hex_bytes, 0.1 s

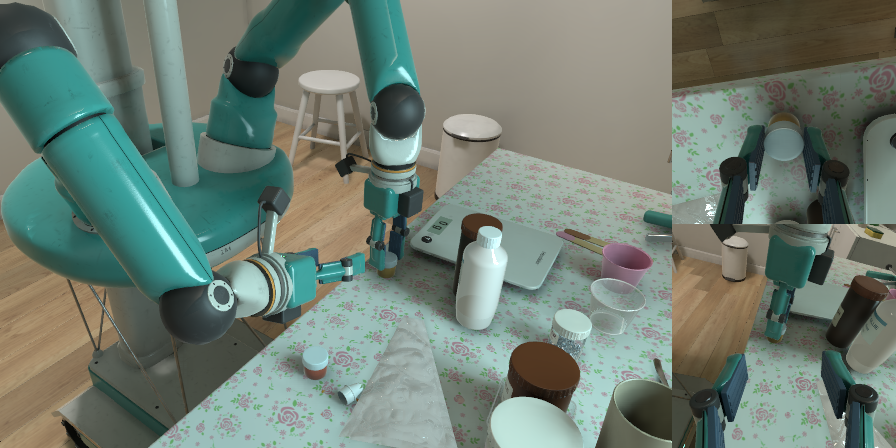R 4 429 591, 55 32 77, 83 -26 -49, 60. L 89 506 718, 0 100 -1, 73 0 69, 31. Camera 543, 1 53 85, 100 -2 0

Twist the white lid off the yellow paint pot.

7DF8067C986F72D7475ED8007FD7F07FC80F54CFEB
